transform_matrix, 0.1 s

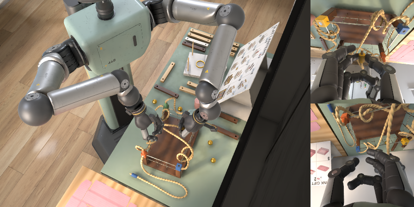R 467 -62 256, 40 19 -90, -43 90 0, 15, tips 0 -17 145, 23 19 147, 0 16 146, -23 -21 97. L 487 51 210, -35 -24 -91, 55 -83 0, 11, tips 0 14 144, 23 -25 146, 0 -14 148, -23 22 97. Base. Camera 990 -337 1442, -46 25 -85, 56 83 -6
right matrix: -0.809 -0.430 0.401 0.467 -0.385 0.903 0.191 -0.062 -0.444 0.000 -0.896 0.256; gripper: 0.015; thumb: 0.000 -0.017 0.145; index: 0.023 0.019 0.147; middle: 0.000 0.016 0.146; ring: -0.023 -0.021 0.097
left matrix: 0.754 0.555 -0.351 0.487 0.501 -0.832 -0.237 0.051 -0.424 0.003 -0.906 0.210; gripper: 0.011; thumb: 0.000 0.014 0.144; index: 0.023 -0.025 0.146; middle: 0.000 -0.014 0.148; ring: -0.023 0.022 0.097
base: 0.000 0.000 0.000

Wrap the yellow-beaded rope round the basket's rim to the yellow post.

right matrix: -0.809 -0.430 0.401 0.468 -0.385 0.903 0.190 -0.062 -0.444 0.000 -0.896 0.255; index: 0.023 0.020 0.147; ring: -0.023 -0.021 0.098
left matrix: 0.754 0.555 -0.351 0.488 0.501 -0.832 -0.238 0.051 -0.424 0.004 -0.905 0.211; gripper: 0.000; thumb: 0.000 0.008 0.142; index: 0.023 -0.024 0.146; middle: 0.000 -0.006 0.144; ring: -0.023 0.022 0.098
